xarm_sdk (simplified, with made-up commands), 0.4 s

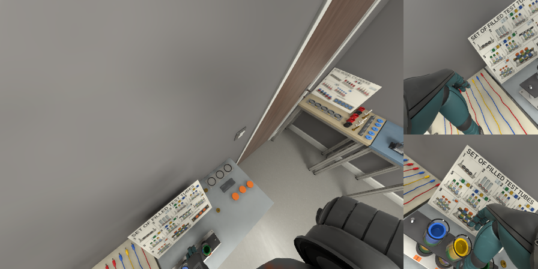R 114 71 166, -1 -1 -100, 100 5 -1, 76, tips 15 1 125, 21 92 126, 4 92 126, -12 92 122. L 82 368 243, 0 0 -100, -100 2 0, 96, tips 15 12 123, 21 -106 124, 4 -106 125, -13 -107 122. Base. Camera 217 -43 1057, 45 -34 -83, -60 -80 0
right.set_servo_cartesian([114.3, 70.9, 165.6, -179.3, 0.8, 92.7])
right.set_gripper_position(671)
right.move_thumb(15.0, 1.4, 124.6)
right.move_index(21.4, 91.9, 125.6)
right.move_middle(3.8, 92.3, 125.6)
right.move_ring(-12.4, 92.2, 121.7)
left.set_servo_cartesian([82.1, 367.5, 243.4, 179.8, -0.2, -91.1])
left.set_gripper_position(850)
left.move_thumb(15.0, 12.0, 123.1)
left.move_index(21.1, -105.7, 124.2)
left.move_middle(4.0, -106.2, 125.3)
left.move_ring(-12.6, -106.9, 121.5)
base.move(0.0, 0.0, 0.0)

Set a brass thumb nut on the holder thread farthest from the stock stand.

right.set_servo_cartesian([113.9, 70.9, 169.8, -179.3, 0.8, 92.7])
right.set_gripper_position(702)
right.move_thumb(15.0, -1.6, 124.6)
right.move_index(21.9, 96.4, 125.6)
right.move_middle(4.3, 94.2, 125.6)
right.move_ring(-12.4, 83.2, 120.2)
left.set_servo_cartesian([82.1, 367.4, 243.1, 179.9, -0.2, -91.1])
